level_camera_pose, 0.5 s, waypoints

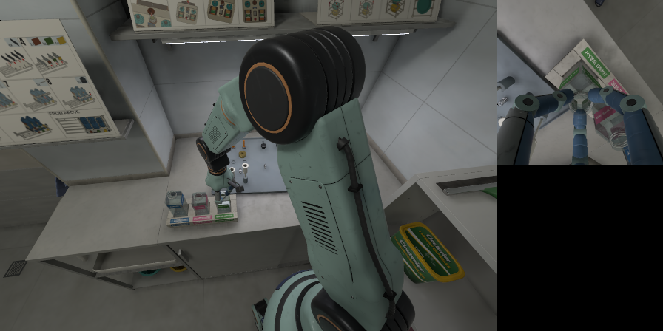R -100 607 375, -1 100 -1, -92 -1 -40, 23, tips 0 -18 146, 17 10 146, -19 11 145. Base. Camera 1561, 0 76 65, 100 0 0
R475652344499600499408499460023t500500500i500500500m500500500 B500500500

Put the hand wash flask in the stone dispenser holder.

R475655344499600499408499460008t500521488i474482481m527484482
